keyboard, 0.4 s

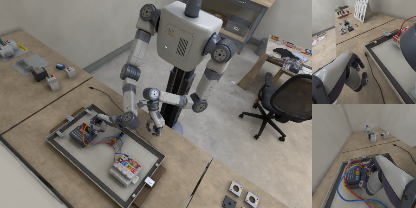R -212 853 507, -65 63 -42, -58 -5 81, 0, tips 18 36 106, 19 56 108, 7 45 62, -10 43 56, -22 42 51. L 97 891 534, -24 93 -28, -76 0 65, 5, tips 17 -32 107, 18 -62 108, 6 -44 74, -10 -40 66, -21 -39 60. Base. Camera 942, 11 76 64, 99 -14 0

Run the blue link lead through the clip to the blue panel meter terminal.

R> f7 s3 L> x1
